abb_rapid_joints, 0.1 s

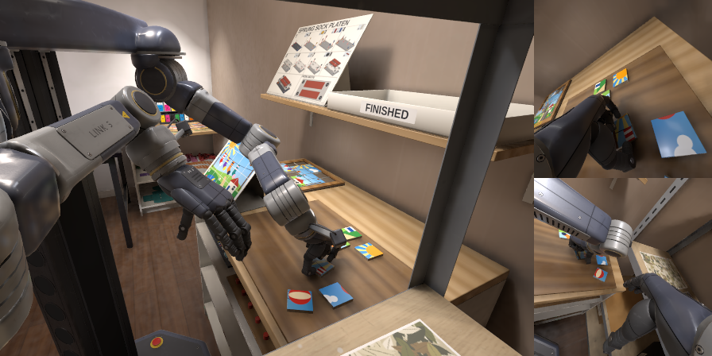R joints 32 77 -96 136 40 -103 98, 344 -81 174, 0 0 -100, 100 0 0, 96, tips 15 -12 123, 21 106 124, 4 106 125, -13 107 122, -28 104 102. L joints 11 56 -86 71 24 -100 116, 529 94 9, -1 0 -100, -55 -83 0, 29, tips 16 -16 107, 16 -77 108, 6 -43 74, -10 -40 66, -21 -39 59. Torso joints 624. Base. Camera 535 -444 458, -23 89 -39, 97 26 1
T_ROB_R: MoveAbsJ [31.6,77.1,-95.5,135.7,40.3,-102.7,98.1], vmax, fine, tool0;
T_ROB_R: g_MoveTo 96.0;
T_ROB_R: Set_thumb [15.0,-12.0,123.1];
T_ROB_R: Set_index [21.1,105.7,124.2];
T_ROB_R: Set_middle [3.9,106.3,125.3];
T_ROB_R: Set_ring [-12.5,106.7,121.6];
T_ROB_R: Set_little [-28.1,104.4,102.2];
T_ROB_L: MoveAbsJ [11.0,56.0,-85.8,70.7,23.7,-99.8,116.4], vmax, fine, tool0;
T_ROB_L: g_MoveTo 29.2;
T_ROB_L: Set_thumb [16.1,-16.1,107.4];
T_ROB_L: Set_index [16.2,-77.4,108.0];
T_ROB_L: Set_middle [6.4,-43.3,74.0];
T_ROB_L: Set_ring [-9.8,-40.1,65.8];
T_ROB_L: Set_little [-21.5,-39.4,59.4];
Set_torso [624.1];
Set_base [0.0,0.0,0.0];

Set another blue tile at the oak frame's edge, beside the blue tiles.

T_ROB_L: MoveAbsJ [11.0,56.0,-85.8,70.7,23.7,-99.9,116.5], vmax, fine, tool0;
T_ROB_L: g_MoveTo 25.9;
T_ROB_L: Set_thumb [16.1,-19.3,107.2];
T_ROB_L: Set_index [16.2,-74.9,107.9];
T_ROB_L: Set_middle [6.4,-43.3,72.0];
T_ROB_L: Set_ring [-9.9,-40.1,63.8];
T_ROB_L: Set_little [-21.5,-39.4,57.3];
Set_base [0.0,-0.2,0.0];
